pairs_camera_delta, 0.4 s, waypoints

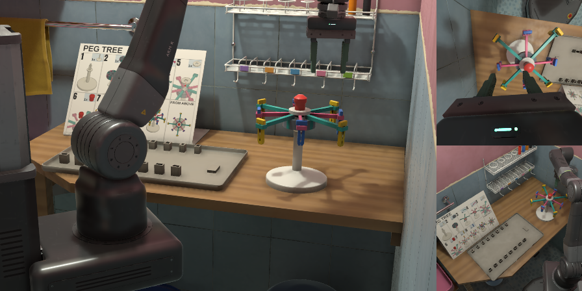R 264 -187 1563, -1 95 31, -100 -3 6, 59. Base. Camera 609, 1 -95 -31

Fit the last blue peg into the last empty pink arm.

position x=-7 y=-3 z=-3 rotation rx=+0.0 ry=+0.0 rz=+0.0 | base forward=+0 left=+0 turn_left=+0.0
